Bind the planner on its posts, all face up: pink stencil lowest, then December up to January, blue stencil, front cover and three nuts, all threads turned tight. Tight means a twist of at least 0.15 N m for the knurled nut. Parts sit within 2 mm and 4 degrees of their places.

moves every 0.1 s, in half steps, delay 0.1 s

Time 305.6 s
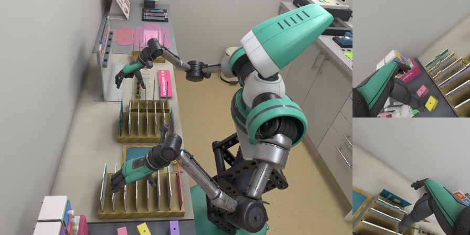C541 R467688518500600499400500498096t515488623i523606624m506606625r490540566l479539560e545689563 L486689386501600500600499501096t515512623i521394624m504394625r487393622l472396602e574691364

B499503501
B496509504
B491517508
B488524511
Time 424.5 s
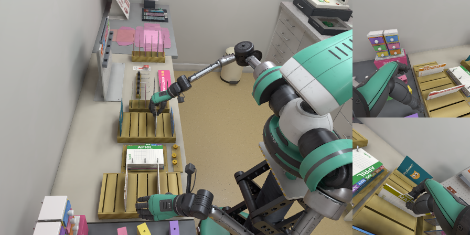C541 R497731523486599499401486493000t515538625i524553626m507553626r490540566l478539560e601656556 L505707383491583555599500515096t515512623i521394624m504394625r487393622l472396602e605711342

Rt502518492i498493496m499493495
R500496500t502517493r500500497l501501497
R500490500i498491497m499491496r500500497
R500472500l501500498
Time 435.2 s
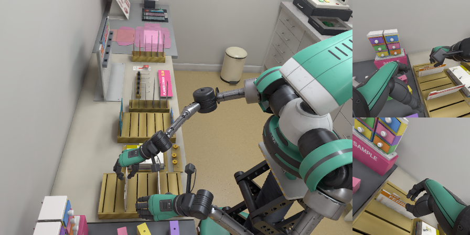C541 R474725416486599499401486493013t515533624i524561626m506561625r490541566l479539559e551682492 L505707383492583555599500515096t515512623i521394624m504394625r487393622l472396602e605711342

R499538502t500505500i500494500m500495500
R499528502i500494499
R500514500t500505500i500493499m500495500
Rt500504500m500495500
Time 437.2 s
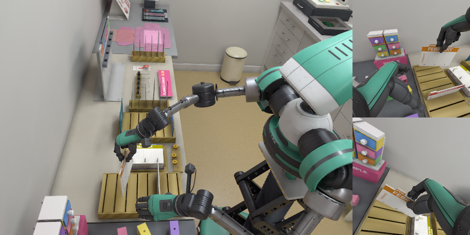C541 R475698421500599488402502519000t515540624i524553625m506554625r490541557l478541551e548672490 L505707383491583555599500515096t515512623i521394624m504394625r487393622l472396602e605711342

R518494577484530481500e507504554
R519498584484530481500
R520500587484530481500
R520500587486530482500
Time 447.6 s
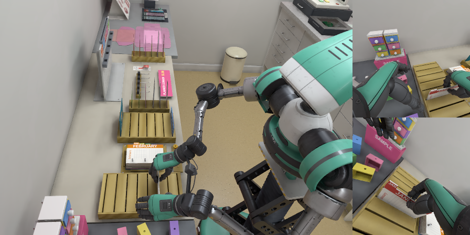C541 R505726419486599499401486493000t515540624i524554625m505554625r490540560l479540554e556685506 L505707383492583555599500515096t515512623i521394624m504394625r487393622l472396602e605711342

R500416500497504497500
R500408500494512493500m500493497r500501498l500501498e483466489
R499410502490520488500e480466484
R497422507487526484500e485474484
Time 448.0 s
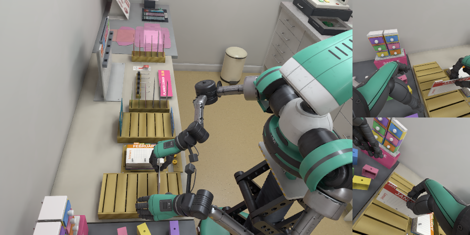C541 R506707419491599495400491502000t515540624i523553625m506554625r491540558l479540552e552678504 L505707383491583555599500515096t515512623i521394624m504394625r487393622l472396602e605711342

R491438518486528482500r499501499l500501499
R483458539486530482500
R479480561486530482500
R475494576484530481500r500501499
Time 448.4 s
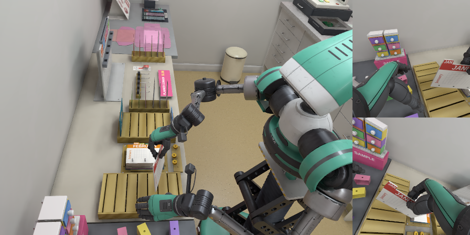C541 R503697427502599484403506524000t515540624i523553625m506554625r490541557l478541551e552676506 L505707383491583555599500515096t515512623i521394624m504394625r487393622l472396602e605711342

R471498583484530481500
R470500585486530482500
R470500585486532482500e518496543
R472500586486532482500e519494541
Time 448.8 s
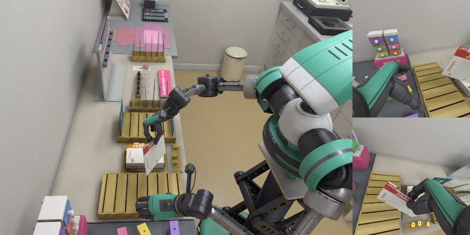C541 R497697445511595471413524544000t515540624i523553625m506554625r490542556l478541551e556677516 L505707383491583555599500515096t515512623i521394624m504394625r487393622l472396602e605711342

R472500586486530482500e518496537
R472500584486530482500e518496532
R473500582486530482500
R476500574485530484500
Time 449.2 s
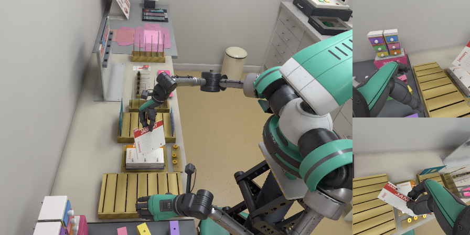C541 R491697463516589457430541558000t515540624i523553625m506554625r490542556l478541551e560676523 L505707383491583555599500515096t515512623i521394624m504394625r487393622l472396602e605711342

R481502561485530484500
R487502540486530482500
R495504519486530482500
R498516506486530482500
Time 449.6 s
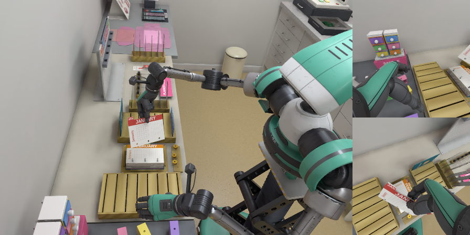C541 R488698472516580443451557566000t515540624i523553625m506554625r490542556l478541551e561676524 L505707383492583555599500515096t515512623i521394624m504394625r487393622l472396602e605711342

R501532503486530482500
R501548503486530482500
R501564503485530484500
R501568503483530483500
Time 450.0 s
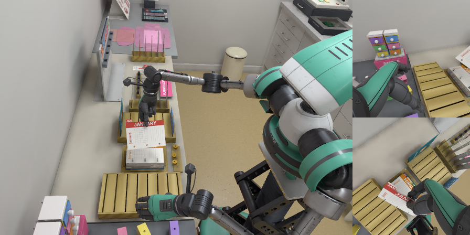C541 R488708472512571431475570567000t515540624i523553625m506554625r490542556l478541551e563681523 L505707383491583555599500515096t515512623i521394624m504394625r487393622l472396602e605711342

R502564501485528484500
R502548501488522487500
R502532501493516491500
R501514503498508495500
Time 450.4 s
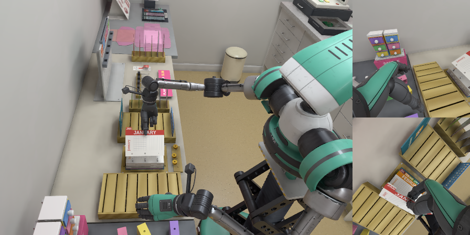C541 R488718472506563423494577563000t515540624i523553625m506554625r490542556l478541551e565686523 L505707383492583555599500515096t515512623i521394624m504394625r487393622l472396602e605711342

hold
R500498500
hold
R500500500
R500506500
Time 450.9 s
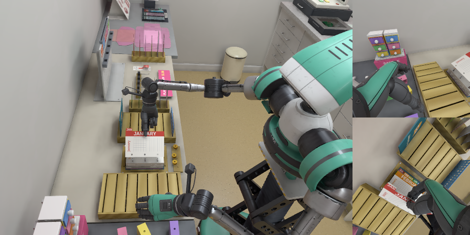C541 R488719472506563423495577563000t515540624i523553625m506554625r490542556l478541551e565686523 L505707383491583555599500515096t515512623i521394624m504394625r487393622l472396602e605711342

R503516499
R502534501e507506505
R501546503t501515495r500501499e509508505
R500550511498502499500
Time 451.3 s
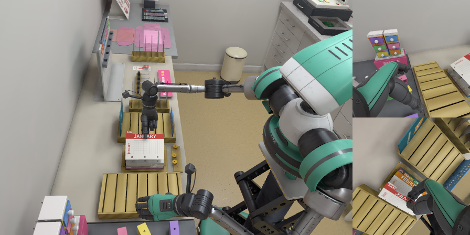C541 R488726472506563423495577563000t515540624i523553625m506554625r490542556l478541551e566688523 L505707383492583555599500515096t515512623i521394624m504394625r487393622l472396602e605711342

R500546517
R500538517
R499530513
R500524511
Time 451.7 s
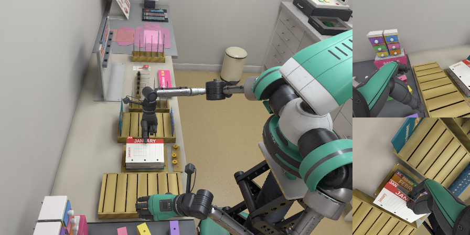C541 R488734475506562422496578562000t514540624i523553625m506554625r490543556l478541551e568690524 L505707383491583555599500515096t515512623i521394624m504394625r487393622l472396602e605711342

R500516506
R500508504
hold
hold
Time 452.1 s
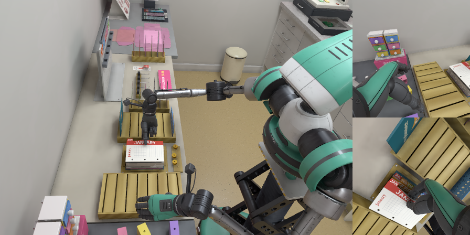C541 R488737476506563422496578562000t514540624i523553625m506554625r490543556l478541551e568691524 L505707383491583555599500515096t515512623i521394624m504394625r487393622l472396602e605711342

hold
R499498504
R499498508502498501500
R500498511
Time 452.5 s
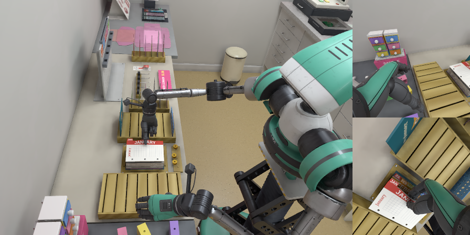C541 R488737477506563423496578563000t514540624i523553625m506554625r490543556l478541551e568690524 L505707383492583555599500515096t515512623i521394624m504394625r487393622l472396602e605711342

R500500506
R500504504
R499506502
hold
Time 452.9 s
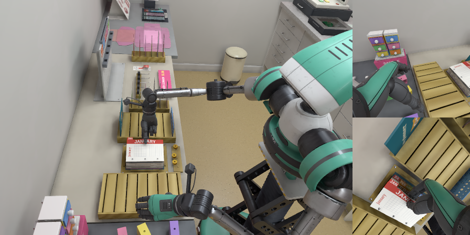C541 R488738478506563423495578563000t514540624i523553625m506554625r490543556l478541551e569691524 L505707383491583555599500515096t515512623i521394624m504394625r487393622l472396602e605711342

hold
hold
Rt501508497i499496498m500496498
Rt499500500i500499500m500499500
Rt500499500i500501500m500501500
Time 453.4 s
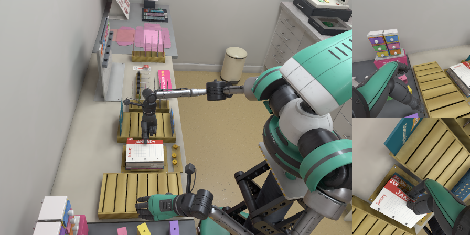C541 R488738478506563423495578563000t514539624i524554626m506554625r490543556l478541551e569691524 L505707383492583555599500515096t515512623i521394624m504394625r487393622l472396602e605711342

R502498501506500500500t500499500i500502500m500502500
R500494506519500501500t500498500i500502500m500503500
R499492513531500503500t500498500i500503500m500503500
R500492517536494505500t500495500i500505500m500505500r500499504l500500502
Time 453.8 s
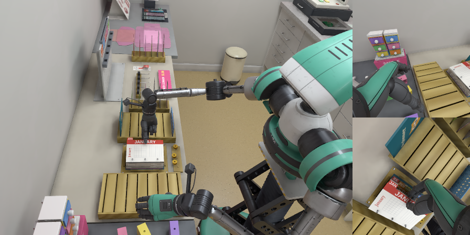C541 R488737480505573432494569572005t514537625i524557626m506557626r490543556l478541551e567689524 L505707383492583555599500515096t515512623i521394624m504394625r487393622l472396602e605711342

R500492517533488508500t501496500m500503500l500499503
R499488513525480512500r500498507
R498482510518472513500r500499504l501498505
R499462504514466514500l500499503
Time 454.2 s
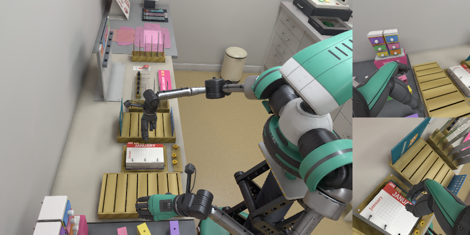C541 R487735484507585449478552583013t515533624i524561626m506560625r490541562l478540555e567687525 L505707383492583555599500515096t515512623i521394624m504394625r487393622l472396602e605711342

R500444500512466513500r500500502l500500503
R501432498512466513500r500500502l500500502
R504430501511466515500r500500502l501499502
R516446515511466515500r500500502l501500501e517472539
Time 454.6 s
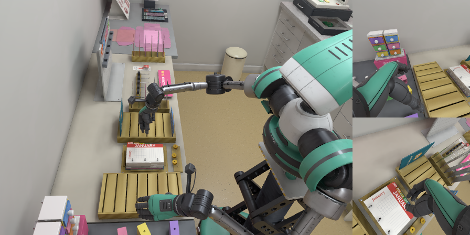C541 R487723484510590458455542579013t515533624i524561626m506560625r490541564l478540558e567683528 L505707383492583555599500515096t515512623i521394624m504394625r487393622l472396602e605711342

R530464533510466512500l501500501
R547482556510466512500l500500501
R558492571511466515500
R566498579512466513500
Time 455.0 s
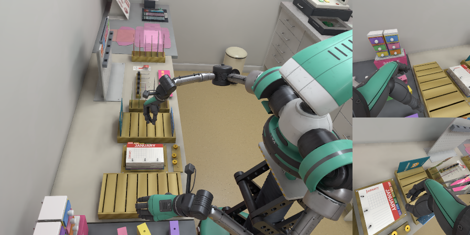C541 R497717496508595470429526566013t515533624i524561626m506560625r490541566l479539560e580675544 L505707383492583555599500515096t515512623i521394624m504394625r487393622l472396602e605711342

R568498579510466512500
R566498579512466513500
R565498578512466513500
R558498571512466513500
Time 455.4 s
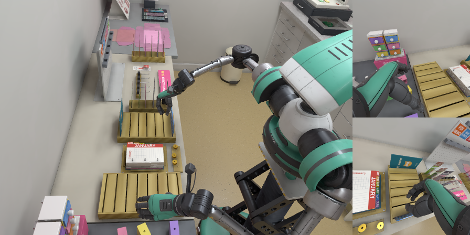C541 R511717513504598481412513546013t515533624i524561626m506560625r490541566l479539560e603651557 L505707383492583555599500515096t515512623i521394624m504394625r487393622l472396602e605711342

R551498562510468512500
R536498541510468514500
R517498522511466515500
R506500507512466513500
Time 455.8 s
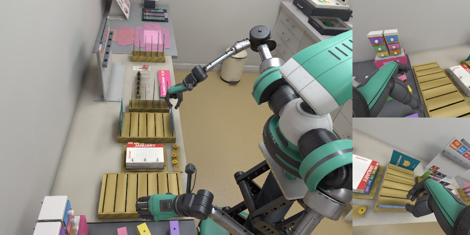C541 R519717523497600491403499523013t515533624i524561626m506560625r490541566l479539560e615633555 L505707383491583555599500515096t515512623i521394624m504394625r487393622l472396602e605711342

R502504501512466513500
R500522500511468515500
R500540500510472514500
R503544499505480508500
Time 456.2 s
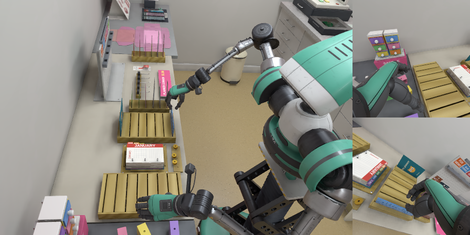C541 R519721523488599498401488499013t515533624i524561626m506560625r490541566l479539560e616633555 L505707383491583555599500515096t515512623i521394624m504394625r487393622l472396602e605711342

R503538499503488503500
R500522500501494503500
hold
hold
